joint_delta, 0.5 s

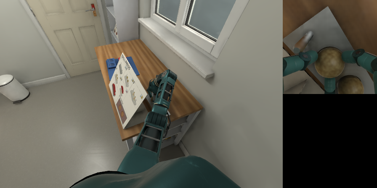R joints 64 51 56 37 -90 117, 389 -487 52, 0 0 -100, -100 -8 0, 44, tips 0 -30 152, 26 15 152, -26 15 151. Torso joints 575. Base. Head -45 49. Camera 86 -55 688, 47 -47 -75, -70 -71 0

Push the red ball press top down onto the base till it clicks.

R500500500500500500511t500494500i504503500m496503500 B500500500 E501500
